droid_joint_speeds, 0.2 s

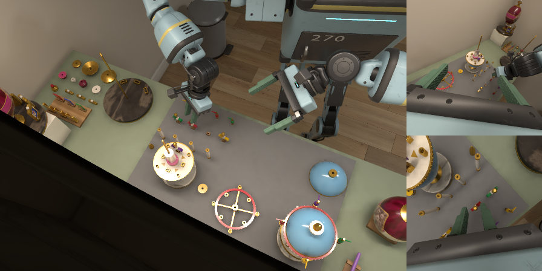R joints 41 99 -47 138 56 -71 102, 312 -460 105, 22 -26 -94, -75 -66 1, 28. L joints 118 3 -89 106 -127 45 -124, 398 -232 342, 34 -80 -50, -92 -38 -1, 110. Torso joints 468. Base. Camera 791 -258 1051, -39 -14 -91, -14 99 -9

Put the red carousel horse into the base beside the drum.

[0.00, 0.01, -0.01, 0.01, -0.03, 0.00, 0.06, 0.75, 0.00, 0.00, 0.00, 0.00, 0.00, 0.00, 0.00, 0.00, 0.000, 0.000, 0.000, 0.00]
